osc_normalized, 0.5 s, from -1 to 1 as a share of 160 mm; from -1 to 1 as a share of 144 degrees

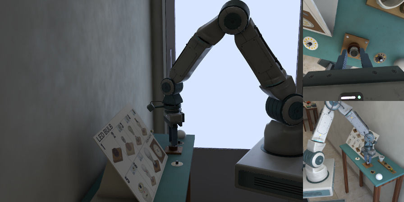R 456 131 806, -1 0 -100, 71 -70 -1, 32. Camera -215 1297 1276, 54 -81 -22, -84 -55 -3

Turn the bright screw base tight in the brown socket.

[0.005, 0.000, 0.003, 0.004, 0.000, 0.415, 0.42]
